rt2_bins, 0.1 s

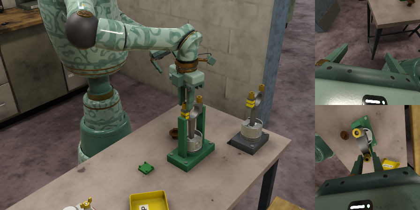R 354 -476 1032, -1 -1 -100, 56 -83 0, 27. L 346 169 875, 47 -67 -57, -87 -44 -20, 110. Base. Camera 256 -1341 1555, 1 86 -52, 100 -3 -4

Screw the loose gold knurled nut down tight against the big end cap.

0 127 128 128 128 127 125 254 128 128 128 128 128 128 0 128 128 128
